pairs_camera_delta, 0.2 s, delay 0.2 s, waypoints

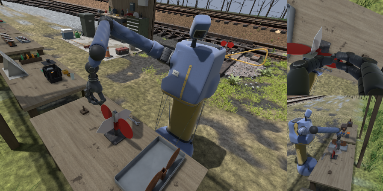R -323 54 1025, -7 83 56, -89 -31 34, 6, tips 0 -17 158, 15 11 160, -15 13 161. Base. Camera 945, 6 -82 -56

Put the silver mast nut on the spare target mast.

position x=+100 y=+0 z=+12 rotation rx=+2.7 ry=-28.4 rz=-19.8 grip=-6 thumb thumb_x=+0 thumb_y=+4 thumb_z=-2 index index_x=+0 index_y=-4 index_z=-2 middle middle_x=+0 middle_y=-5 middle_z=-2 | base forward=+0 left=+0 turn_left=+0.0
